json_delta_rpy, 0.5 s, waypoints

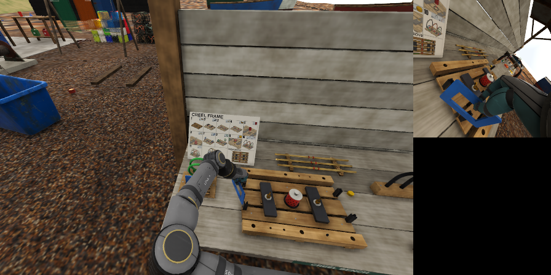R 469 89 188, 2 -5 -100, 30 -95 6, 0, tips 12 34 104, 14 46 105, 6 38 53. Base. Camera 23 171 814, 75 10 -65, 13 -99 0

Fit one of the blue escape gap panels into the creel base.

{"arm": {"position": {"x": 34.3, "y": -43.9, "z": 4.7}, "rotation": {"roll": -1.0, "pitch": -0.3, "yaw": -21.4}, "thumb": {"thumb_x": 1.1, "thumb_y": 10.2, "thumb_z": -3.9}, "index": {"index_x": 1.7, "index_y": -10.0, "index_z": -3.9}, "middle": {"middle_x": 0.0, "middle_y": -0.5, "middle_z": 0.5}}, "base": {"forward": 0.1, "left": -0.1, "turn_left": 0.0}}
